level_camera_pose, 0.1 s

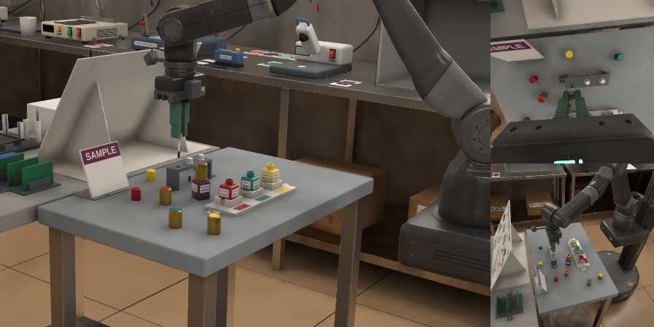R -123 406 1677, 0 100 0, 58 0 82, 11. Base. Camera 1330, 1 27 96, 100 -4 0
R469601669500600500558500582011 B500500500

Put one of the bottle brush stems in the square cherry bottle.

R475594663500600500557500582000
